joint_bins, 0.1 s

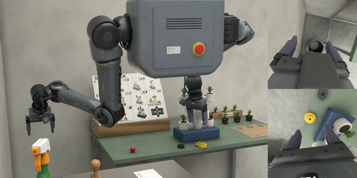R joints 89 50 -127 118 -64 -27 -142, 358 -311 138, 9 -18 -98, 89 46 0, 72. L joints 15 -10 38 104 57 -88 -96, 447 460 151, 43 0 -90, 0 -100 0, 94. Torso joints 558. Base. Camera -1157 541 624, 93 -31 -18, -32 -95 -2

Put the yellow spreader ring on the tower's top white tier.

123 129 126 123 136 125 118 196 128 128 128 128 128 128 128 255 128 128 128 128
